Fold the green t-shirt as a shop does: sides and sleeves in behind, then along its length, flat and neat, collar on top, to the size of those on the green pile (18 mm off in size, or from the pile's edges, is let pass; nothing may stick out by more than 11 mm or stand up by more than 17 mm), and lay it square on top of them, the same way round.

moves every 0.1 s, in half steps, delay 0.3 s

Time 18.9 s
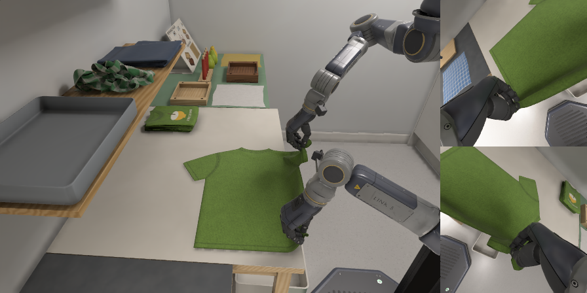C535 R572650457534594494408535518000t511548620i517558625m503559625r488553622l472555609e629568512 L554662376533594496594467491000t517456623i522442626m505445624r488449622l472447609e623632335

R472488502500490500500 L488496500500500498500
R472490502500490498500 L488496500500500498500
R470492502500490498500 L488496500500500498500
R472494502500492500500 L488498500500500498500
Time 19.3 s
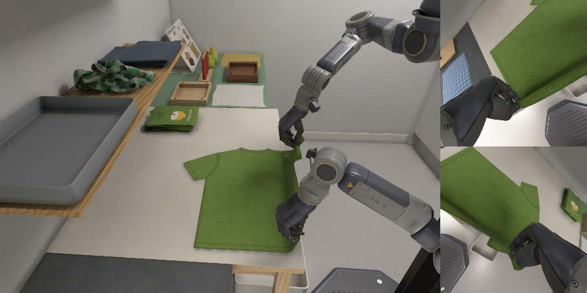C535 R566648458535593496407536511000t511548620i517558625m503559625r488553622l472555609e624566511 L551661376535594496593465491000t517456623i522442626m505445624r488449622l472447609e620632336

R476494500500492500500e478492496 L490498498
R482496498500494500500e480492496 L494498498
R488496498500496500500 L496498498500500498500
R494498500
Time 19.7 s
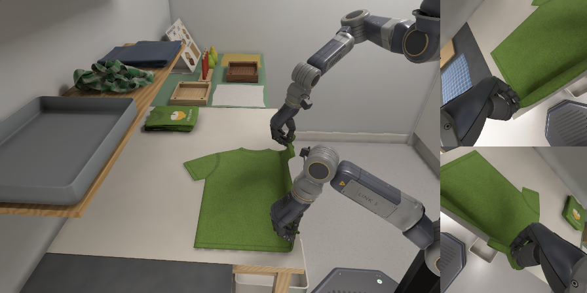C535 R559646459537593499407537504000t511548620i517558625m503559625r488553622l472555609e620565511 L548661377536593496593463491000t517456623i522442626m505445624r488449622l472447609e616631338

hold
hold
hold
hold
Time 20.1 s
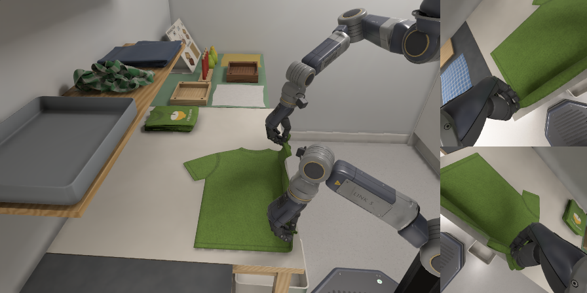C535 R556646459537593500407537501000t511548620i517558625m503559625r488553622l472555609e617564510 L547661377538593496592462491000t517456623i522442626m505445624r488449622l472447609e614631339

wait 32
R498498498500498500500 L500500500
R492500498500496500500 L498502500
R484502498500494498500 L496502498
R478504498500492498500 L494502498500500498500
R474508500502490498500 L494502498
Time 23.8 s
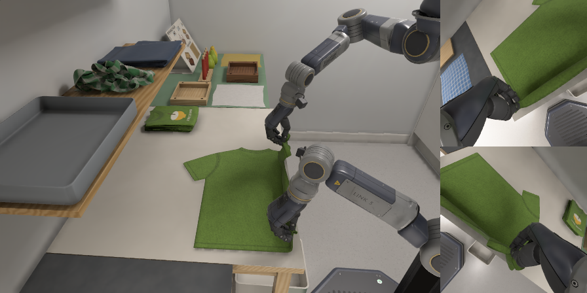C535 R555646459537593500407537500000t511548620i517558625m503559625r488553622l472555609e617564510 L547661377537593496592462491000t517456623i522442626m505445624r488449622l472447609e614631339

R472510500502490498500 L494504498500498498500
R472510500500490496500 L492504500500498498500
R474510498500490496500 L492504500500500496500
R476512498500490498500 L494506498
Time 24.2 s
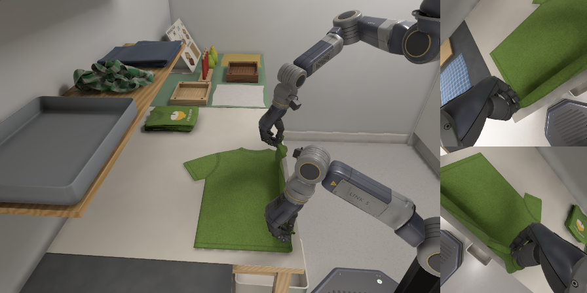C535 R550647460538592503408539495000t511548620i517558625m503559625r488553622l472555609e612565508 L545662377539592496592461491000t517456623i522442626m505445624r488449622l472447609e613631339

R476512500500490498500 L494506498500500498500
R478512500500488498500e472504486 L496506498
R478514498500488498500 L496506500502500498500
R480516498502490498500 L496508500502500496500
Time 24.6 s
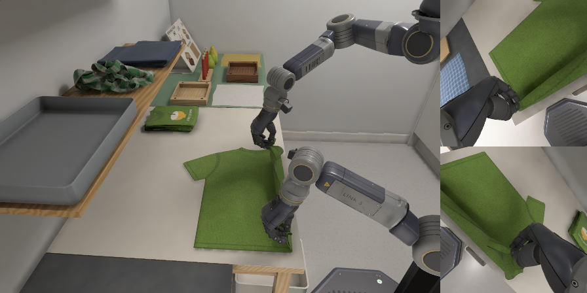C535 R544650460541591506410541488000t511548620i517558625m503559625r488553622l472555609e607567506 L543663377541591496591459491000t517456623i522442626m505445624r488449622l472447609e611630340

R482516498502490498500 L496508498
R482516500500490498500 L498506498500500498500
R484516500500490498500r500499500 L498506498
R486518498502490498500 L498508498500500498500
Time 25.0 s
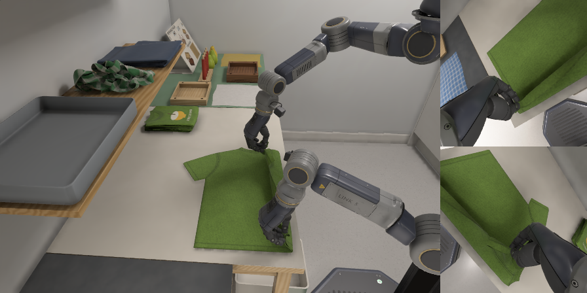C535 R539654460542590510412543481000t511548620i517558625m503559625r488553622l472555609e601568503 L542665378543590496590457491000t517456623i522442626m505445624r488449622l472447609e609630340

R486520498502490498500 L498508498500500496500
R486522496502492496500 L498510498
R486522498500492496500 L498510498498500498500
R488524498500490498500 L500510498498500496500
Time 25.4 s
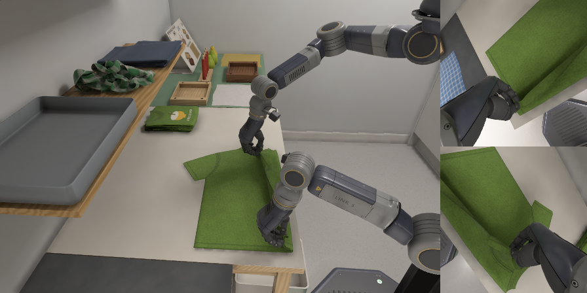C535 R535658460543589514414545474000t511548620i517558625m503559625r488552622l472555609e598571500 L542667377544590496589455491000t517456623i522442626m505445624r488449622l472447609e609630341

R490526498502490498500 L500510500500500496500
R490528498502492498500 L500512498
R490526498502492498500e480512480 L500512498500500498500
R494524498502492498500e480514480 L500510498500500496500
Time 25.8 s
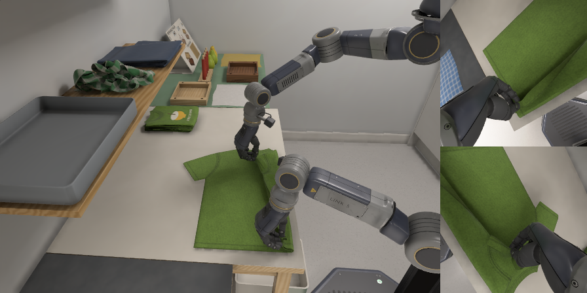C535 R532663460544588517418547468000t511548620i517558625m503559625r488552622l472555609e594575496 L541669377547588495588453492000t517456623i522442626m505445624r488449622l472447609e607629341

R494522498502492498500e486514482 L500508498
R498518498e490512486 L502506498
R500512498500496500500 L502504498
R500504498500498500500 L502502498
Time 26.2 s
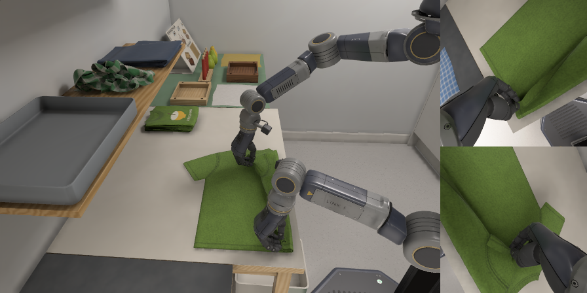C535 R530669460545587521421550464000t511548620i517558625m503559625r488552622l472555609e590578492 L541671377549587495587451492000t517456623i522442626m505445624r488449622l472447609e606629342

hold
hold
hold
L502500500500500498500
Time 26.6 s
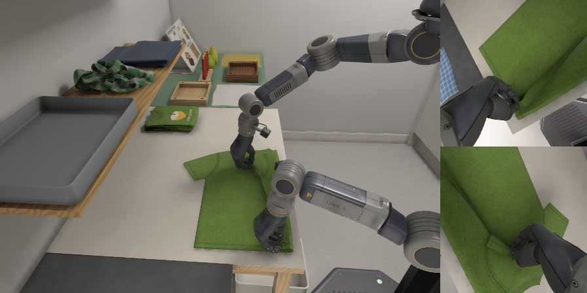C535 R529672460545587522422550463000t511548620i517558625m503559625r488552622l472555609e589580490 L541672377549587495587451492000t517456623i522442626m505445624r488449622l472447609e606629341

hold
L502498498
hold
R504500500498500502500 L502500498500500504500
R506500500496500508500 L502500498500500508500
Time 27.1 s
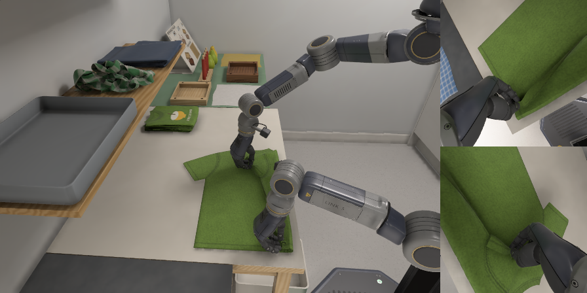C535 R529672460545587522422550463000t511548620i517558625m503559625r488552622l472555609e589580490 L541673378550587495586450492000t517456623i522442626m505445624r488449622l472447609e606629342

R508500500496500512500 L502500498502500512500
R510500500494500512500 L502500500502500512500
R510500498494500510500 L504502498502500512500
R508500498494500510500 L502500498502500512500
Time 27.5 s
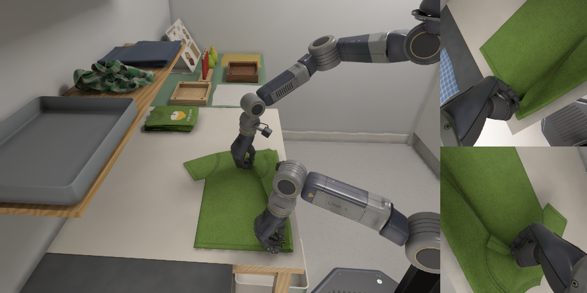C535 R529672460542589520420546462000t511548620i517558625m503559625r488552622l472555609e591580492 L540673377546588495588453492000t517456623i522442626m505445624r488449622l472447609e607629341

R506500498496500508500 L502500498500500508500
hold
hold
hold
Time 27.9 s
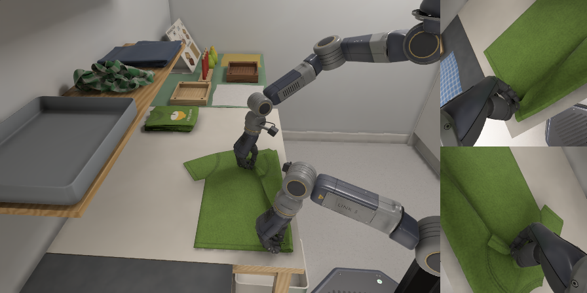C535 R530673460535592516417538460000t511548620i517558625m503559625r488552622l472555609e596582496 L540673377538592496592461491000t517456623i522442626m505445624r488449622l472447609e612630339

hold
L502500498
L502502498
hold
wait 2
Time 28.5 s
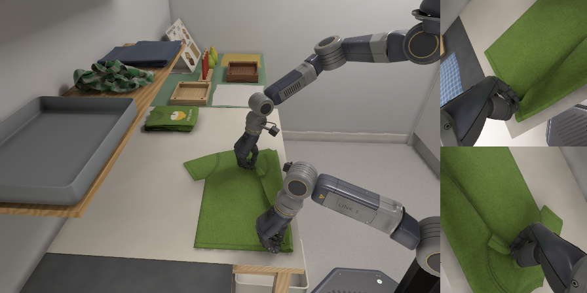C535 R530673460534593516416537460000t511548620i517558625m503559625r488552622l472555609e597582496 L540673377538592496592462491000t517456623i522442626m505445624r488449622l472447609e612630339

R500500498500500502500t508524486i502481492m502488495r500501500 L500498498502500502500t503470483i498521491l500499500
R498498498498500506500t506510495i502489496m501493497r500504500l500503500 L498498498502500506500t500485493i498512495m500503499r500496500l500496500
R498498498498500506500t504493502i503498499m501498499r500506500l500506500 L498498498500500508500t499503500i501502499m500497501r500493500l500494500
R500498498498500506500t504485504i503503501m501502500r500508500l500506500 L500498498500500508500t500510502i502499500m500495501r500492500l500494500
R500500496498500506500t504483504i503505501m501503500r500507500l500507500 L498498498502500506500t499514502i502496500m500493501r500492500l500493500
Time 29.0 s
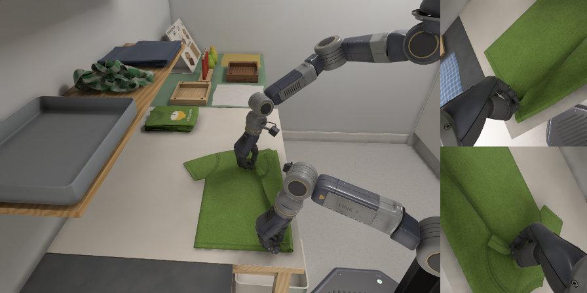C535 R530673460533593516416537460000t511548620i517558625m503559625r488552622l472555609e597582496 L540673377537593496592462491000t516456623i520442626m505445624r488449622l472447609e613630339

R498500496498500506500t502486502i502506501m500504500 L498500498502500506500r500496500
R498498496498500506500t500493501i501505500m500504500r500504500l500505500 L498500498502500508500t499507500i501495500m500495500r500495500l500493500
R498498496496500506500r500503500l500504500 L498498500500500508500t500502500i500497500l500496500
R500498498496500506500t500498500i500504500m500504500r500505500l500505500 L498498500500500506500t500503500i499495500m500496500r500495500l500495500
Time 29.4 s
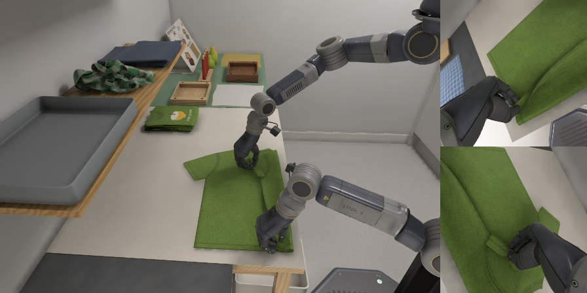C535 R529673460529595514414532459010t515535624i520560625m504561625r488561621l472562609e599583497 L539673377532595497594467491009t516465624i521441626m504440625r488440621l472440609e614631338

R500498498498500506500t500498500m500504500l500504500e506500504 L500498500502500506500t500503500r500496500l500496500
R498498498498500508500t500496500i500504500m500505500r500505500l500504500e504498504 L500498498502500508500t500505500i500495500m500496500r500495500l500495500
R498498498498500506500 L498500498500500508500t500503500i500497500r500497500
R498498496498500506500t500495500i500505500m500504500r500504500l500504500 L498500500500500506500t500505500i500496500m500495500r500496500l501495500
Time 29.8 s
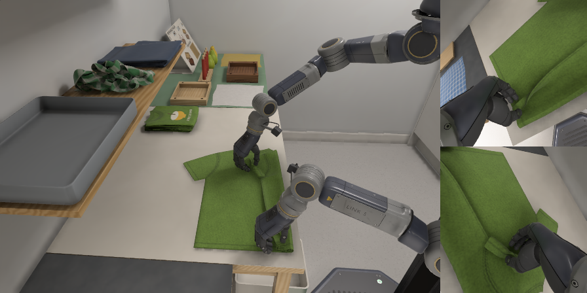C535 R529673460525596511413528459022t515528625i521565625m504565625r488565621l472568609e601584498 L538673377528596497596472491021t515471624i521435626m504435625r488435621l472433609e616631338

R498500496498500506500 L500500500502500506500i500497500r500497500
Rt500498500 L500498498
R502498498 Lt500501500
hold
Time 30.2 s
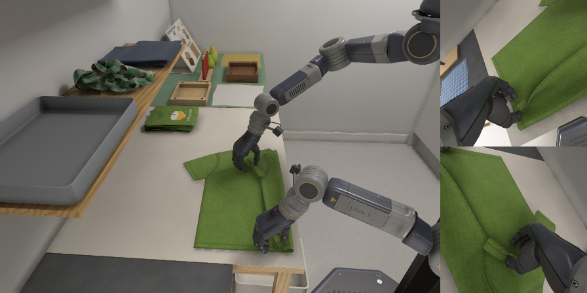C535 R527673459520598510412522458033t515523625i521571625m504571625r488571622l472573609e603584499 L537674378522597498597478491033t515477624i521430626m504429625r487429622l472427609e619632337

hold
R502498498498500502500 L502500498500500502500
R502498498498500504500 L502500500500500506500
R504500498496500508500 L504500500500502508500
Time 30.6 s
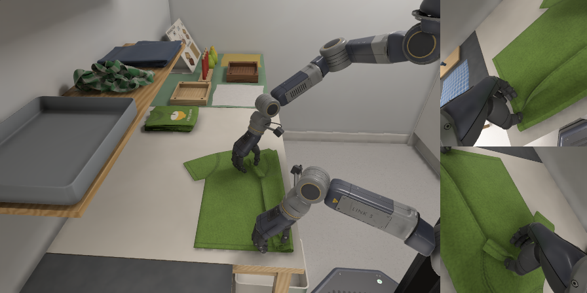C535 R527673459519598509412521458035t515522625i522572625m504572625r488572622l472574609e603584499 L537673378521598499597479491036t515478624i521428626m504428625r487428622l473425609e619632336

R504502498496500510500 L504502498500502510500
R504502498496500512500 L502504498500500512500
R502502498494500512500 L502502498502498514500
R500500496494500512500 L500500498502500514500
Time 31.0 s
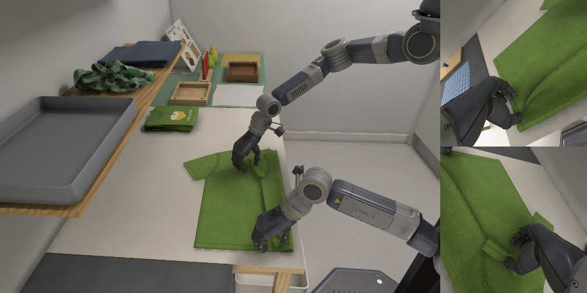C535 R527673459515599507411517458035t515522625i522572625m504572625r488572622l472574609e606586500 L537674378517599498598483490036t515478624i521428626m504428625r487428622l473425609e622632335

R500500496494500512500 L500500500502500512500
R498500496496500508500 L496500500500500508500
R494500494498500504500 L494502498500500506500
R490500492500500504500 L490500498
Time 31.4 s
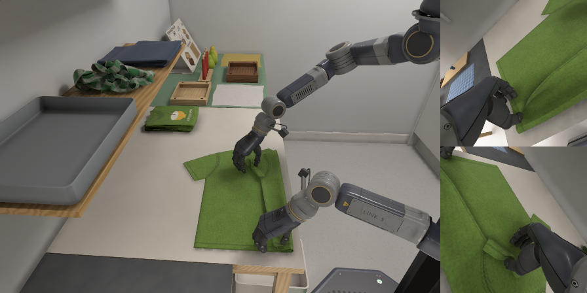C535 R527674459507600503410508457035t515522625i522572625m504572625r488572622l472574609e610588501 L537674378508600499599492490036t515479624i521428626m504428625r487428622l473425609e625632334

R488500492 L486500498502500504500
R486498492498500502500 L484500500
R486498490498500504500 L486500500500500504500
R486498492 L486498500
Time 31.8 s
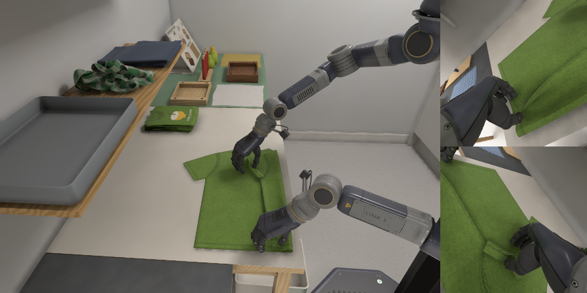C535 R525674458503600501410503457035t515522625i522572625m504572625r488572622l472574609e611590500 L535675378503600499599497490036t515479624i521428626m504428625r487428622l473425609e626632333

R486498492500500502500 L486500500500500504500
R486498492 L486500500
R488498492 L488498500
R490498492 L490498500
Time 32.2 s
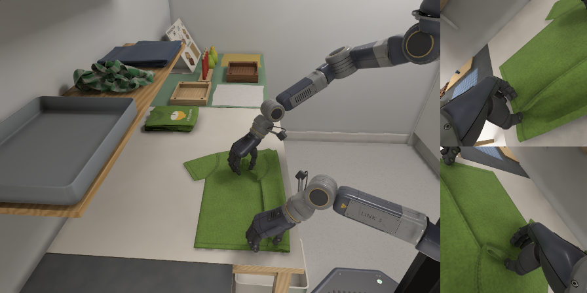C535 R522674456501600500410501457035t515522625i522572625m504572625r488572622l472574609e609591499 L531675378501600499599499490036t515479624i521428626m504428625r487428622l473425609e624632334

R490500492 L490500500
R488500492 L490498500
R488498492 L490498500
R488498492500500502500e484496494 L490500500
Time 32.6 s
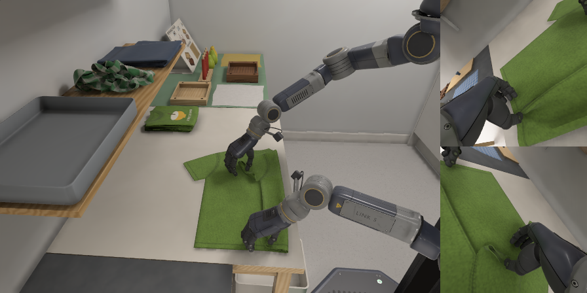C535 R519674455500600500410500457035t515522625i522572625m504572625r488572622l472574609e606592497 L528675378500600499599500490036t515479624i521428626m504428625r487428622l473425609e622632335

R488498492 L488500500
R488498492 L490498500
R490496494 L492498498
R494498496 L496500498
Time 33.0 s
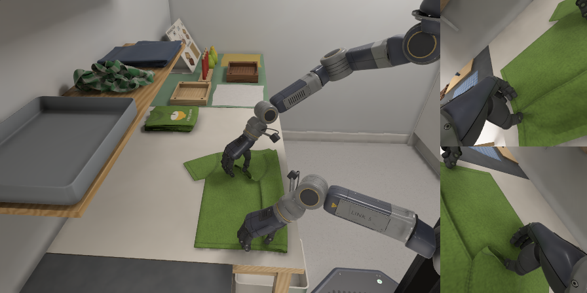C535 R516674454500600500410500457035t515522625i522572625m504572625r488572622l472574609e604592496 L526675379500600499599500490036t515479624i521428626m504428625r487428622l473425609e619632336

R498498496 L498500498
R500498496
L500498500
hold
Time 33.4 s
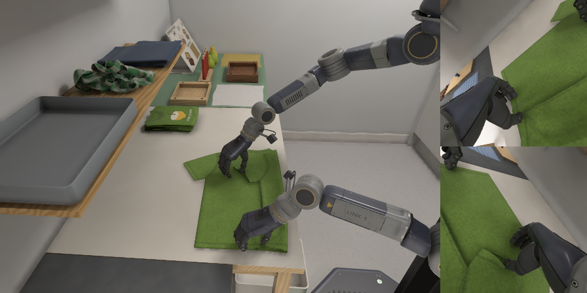C535 R513674453500600500410500457035t515522625i522572625m504572625r488572622l472574609e601591494 L524675379500600499599500490036t515479624i521428626m504428625r487428622l473425609e618632337

hold
R500496498 L504500498
R496492498 L506498496
R490486498 L508498496
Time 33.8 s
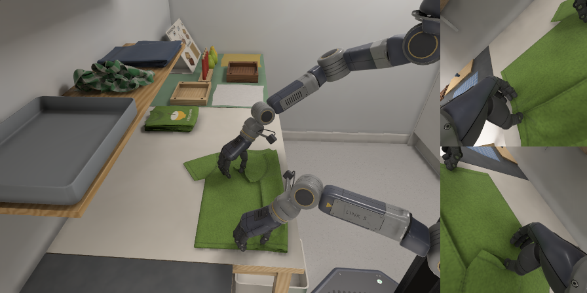C535 R513674452500600500410500457035t515522625i522572625m504572625r488572622l472574609e601592494 L523675379500600499599500490036t515479624i521428626m504428625r487428622l473425609e617632337

R488484498 L510500496
R486480498 L512502496502500498500
R484480498 L512500496
R484480498 L512500496
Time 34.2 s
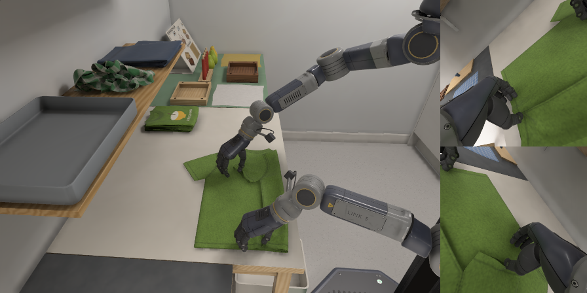C535 R511673452500600500410500457035t515522625i522572625m504572625r488572622l472574609e600591494 L524675379499600499599500490036t515479624i521428626m504428625r487428622l473425609e618632337

R486482498 L512500496
R490486498
R494490498 L506498498
hold
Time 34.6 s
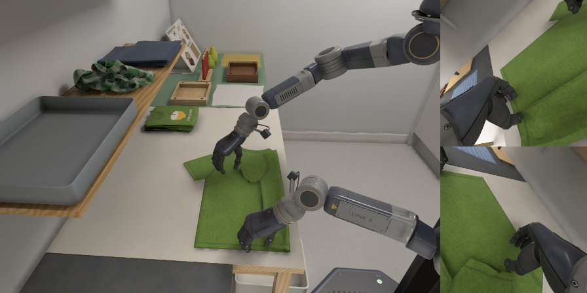C535 R507668452500600500410500457035t515522625i522572625m504572625r488572622l472574609e597589493 L527675378500600500599500490036t515479624i521428626m504428625r487428622l473425609e621632336

hold
L502500498
hold
R502498498i499499500 L502498498l500501500
R498496500 L502492498
R496492502t500501500i500499500m500499500r500499500 L500484498t500498500i500501500m500501500r500503500l500504500
R492490502500500498500 L498476500t500499500r500501500l500501500
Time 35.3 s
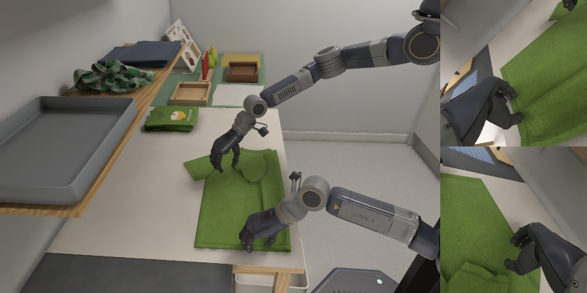C535 R506667452500600500410500457035t515522625i522572625m504572625r488572622l472574609e597589493 L527675378500600500599500490036t515479624i521428626m504428625r487428622l473425609e621632335

R490488502t500502500m499500500l500499500 L498470500500498502500r500502500l500502500
R488488504t500501500i500499500m500499500 L496472498m500501500r500499500l500499500
R488488506t500502500m500499500r500499500 L490476498t500499500i500501500r500501500
R488490504t500501500i500499500l500499500 L482480500r500500501
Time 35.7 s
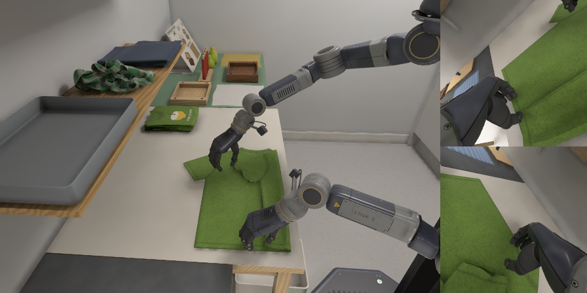C535 R505666453500600500410500457034t515522625i521571625m504571625r488572622l472574609e596588492 L527672378500600500600500490034t515477624i521429626m504429625r487429622l473428609e620632336

R488492504t500501500 L476482502i500501500r500501500l500501500
R490492504i500499500m500499500e488494494 L470484502t500499500m500501500l500501500
R490492504t500501500m501500500r500499500l500499500e490494494 L464484499i500501500
R490494504i500499500m500499500e490498492 L458486499t500495499i500503499m500501499
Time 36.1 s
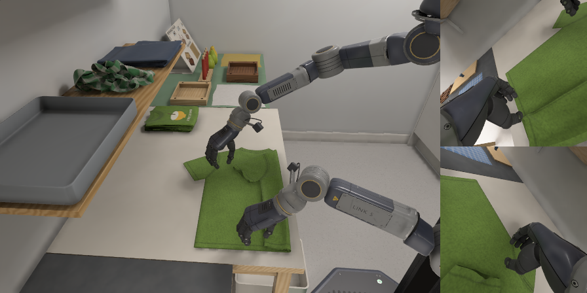C535 R502664454501600500410501457031t515524625i521570625m504570625r488571621l472573609e594588491 L524667378499600500600501491033t515477624i521430626m504429625r487430622l473427609e618632337

R492496502t500501500l500499500 L454488501t500499500i500501500m499500500r500501500l500501500
R494496502i500499500 L454492503t500496500i500502500m500501500
R496496500 L458496503t500501500i500499500m500499500
L466496502t500501500m500501500
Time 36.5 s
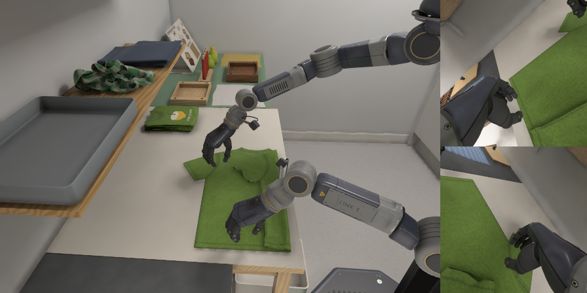C535 R499663455501600500410500457030t515525625i521569625m504570625r488570621l472572609e592587490 L516664379500600500600500491030t515475624i521431625m504430625r488430622l473428609e610630340

R500498500 L476496500i500499500
L488498498
hold
hold
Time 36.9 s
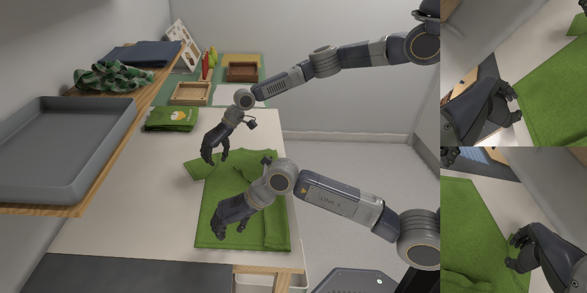C535 R498663456501600500410501457029t515525625i521569625m504569625r488570621l472572609e591587489 L507663380500600500600500491028t515474624i521432625m504430625r488431622l473429609e602628342

hold
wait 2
R502496498
Re498502500 Le496504502
Re498506504 L502498498e494512504
